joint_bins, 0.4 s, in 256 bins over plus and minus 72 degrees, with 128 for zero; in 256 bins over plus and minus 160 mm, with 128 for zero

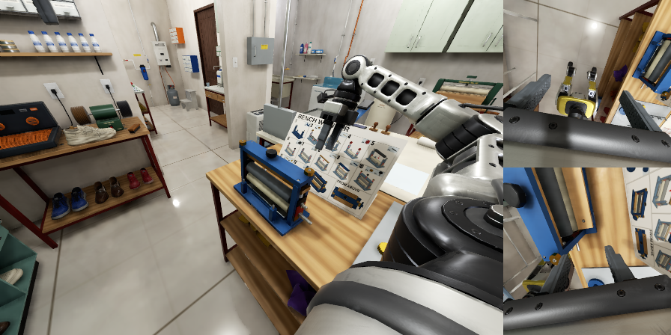R joints 81 93 -63 81 107 -111 -2, 320 -531 258, 1 32 -95, -5 -95 -32, 56. L joints 151 -5 -127 43 -22 113 -139, 405 16 531, 0 0 -100, 0 -100 0, 110. Torso joints 464. Base. Head -40 34. Camera 109 -57 496, 63 -53 -57, -64 -77 0

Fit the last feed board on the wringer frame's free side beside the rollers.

128 128 128 128 128 128 128 129 128 128 128 127 128 128 128 255 128 46 128 128 128 128
